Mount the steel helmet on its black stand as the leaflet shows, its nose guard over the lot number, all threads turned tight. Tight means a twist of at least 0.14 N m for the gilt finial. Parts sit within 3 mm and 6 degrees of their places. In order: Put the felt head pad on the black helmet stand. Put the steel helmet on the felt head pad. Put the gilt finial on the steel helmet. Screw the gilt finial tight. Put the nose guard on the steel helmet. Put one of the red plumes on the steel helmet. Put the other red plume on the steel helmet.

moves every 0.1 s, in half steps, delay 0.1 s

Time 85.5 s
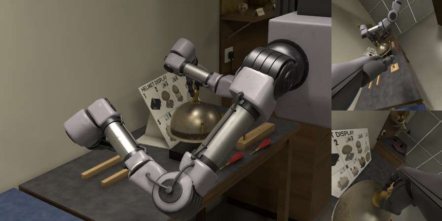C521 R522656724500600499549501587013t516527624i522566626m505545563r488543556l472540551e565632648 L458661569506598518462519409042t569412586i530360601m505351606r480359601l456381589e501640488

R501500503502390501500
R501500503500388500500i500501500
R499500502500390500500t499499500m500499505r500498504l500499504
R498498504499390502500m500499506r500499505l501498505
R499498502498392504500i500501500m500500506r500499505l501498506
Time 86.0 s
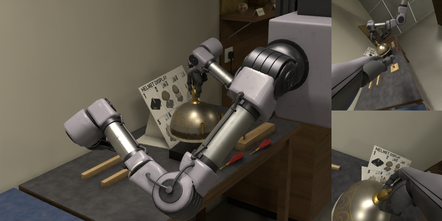C521 R522656725501600501450500587017t516524624i522569626m505544564r488543557l472540552e581645650 L458661569506598518462519409042t569412586i530360601m505351606r480359601l456381589e501640488

R499498502498390504500m500500506r500499505l500499504
R499500502497390501500m500500505r500499504l500500503
R499500502497390501500r500499504
R497498501497390501500m500500502r500499502
R497498501497400501500m500500502
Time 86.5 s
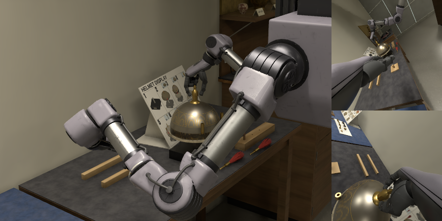C521 R522656725501600502400501501018t515524624i523570626m505544573r489541565l473538559e591637667 L458661569506598518462519409042t569412586i530360601m505351606r480359601l456381589e501640488

R497498501497414501500
R500498500497424501500
R501498498498446499500
R499498497500470500500
R500500500500488500500
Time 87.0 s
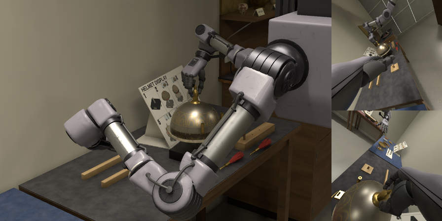C521 R521656725500600500427500432018t515524624i523570626m505544574r489540566l473538559e578613676 L458661569506598518462519409042t569412586i530360601m505351606r480359601l456381589e501640488

hold
hold
hold
R501500498500508500500i500499500r500500501
R503500499500520500500t500504500i500496500
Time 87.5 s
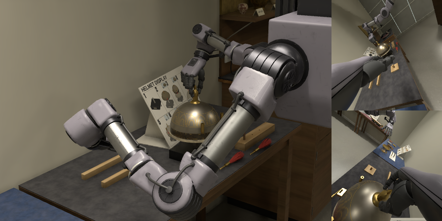C521 R521656725500600500431500428018t515524624i523570626m505544575r489540565l473538559e577610677 L458661569506598518462519409042t569412586i530360601m505351606r480359601l456381589e501640488

R504502500500546500500i500495500
R503502499500570500500t500504500i500495500
R503502499500582500500t500504500i500499500
R501502498500596500500t500499500i500499500
R500500500500608500500t500506499i499492498m500500499r500500499
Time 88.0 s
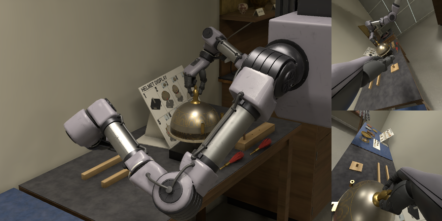C521 R522656725500600500405501468012t515528624i522566626m505544575r489540566l473538559e588629672 L458661569506598518462519409042t569412586i530360601m505351606r480359601l456381589e501640488

R501502498501612503500t501513496i498484495m500500497r500500497l500500497
R501502498502610501500t502521493i498479492
R500500500500612500500m500500497r500500497
R500500500502612501500t504521493m500500497r500500497l500500498
R500500500503610499500i498480492m500500497r500500497l500500498
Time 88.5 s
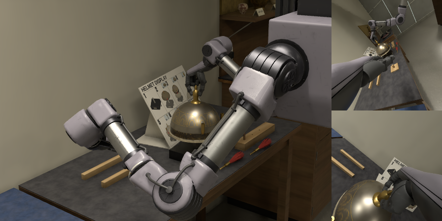C521 R522656725500600499424501565009t513529624i522563625m505544572r489540563l473538556e588645656 L458661569506598517462518409042t569412586i530360601m505351606r480359601l456381589e501640488

R500500500502610496500m500500497r500500497l500500498
R498500499500612496500
R496500498502610496500m500500497r500501497l500501498
R496500498502612496500
R498500499502608496500m500500497r500501498l500501498
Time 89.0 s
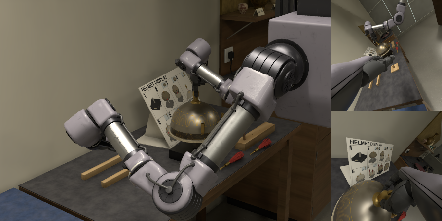C521 R522656725499600499518501598009t513530624i522563625m505545567r488541559l473538554e570639646 L458661569506598517462518409042t569412586i530360601m505351606r480359601l456381589e501640488

R498500499499604497500
R498500499499594497500t506520493m500500497r500501499l500501499
R501500498501572498500
R501500498501548498500
R501500498500524500500
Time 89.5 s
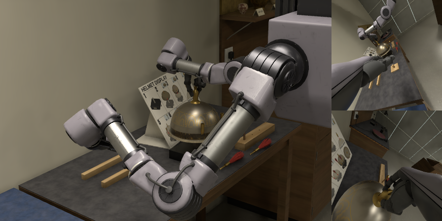C521 R522656724500600500588500547009t513530623i522563625m505545563r488542556l472540552e557614654 L458661569506598518462519409042t569412586i530360601m505351606r480359601l456381589e501640488

Rt506514496i499486495r500501499l500501499
Rt505508498i499491497
hold
R500500500500496500500t502507499i499493498
R500500500500480500500t500503499i500497499
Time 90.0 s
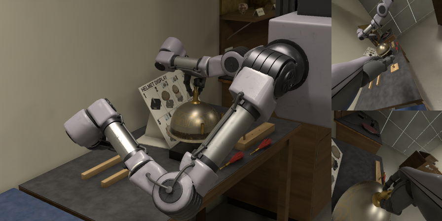C521 R522656724500600500593500538010t515529624i522564625m505545563r488543555l472541551e555608656 L458661569506598518462519409042t569412586i530360601m505351606r480359601l456381589e501640488

R500498500500460500500t499501500i500500499
R500500500500436500500t499500500i500501500
R500500500500414500500t499500500
R503500499500402500500t499499499i500501500
R502500501500396500500t499497500i500502500
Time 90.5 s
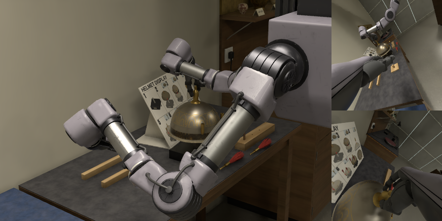C521 R522656724500600499565501576012t515528624i522566625m505545563r488543555l472541551e562627650 L458661569506598518462519409042t569412586i530360601m505351606r480359601l456381589e501640488

R503502504500390500500t500496500i500503500
R501500503502388501500t500497500
R501500503502392501500m500500501r500499501l500499501
R499500502500392500500m500499505r500499505l501498505
R499498502499390502500t501500500m500498507r500499505l501497505
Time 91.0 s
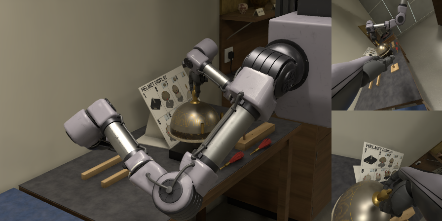C521 R522656725501600500470500595018t514524624i522569625m505545563r488543556l472540551e578644647 L458661569506598518462519409042t569412586i530360601m505351606r480359601l456381589e501640488

R498498504499392502500i500501500m500499507r500499505l501498505
R499500502497390501500t501499501m500500506r500499505l500499504
R499500502497390501500r500499505l500500503
R499498502496388503500r500499503
R499498502495390502500m500501502
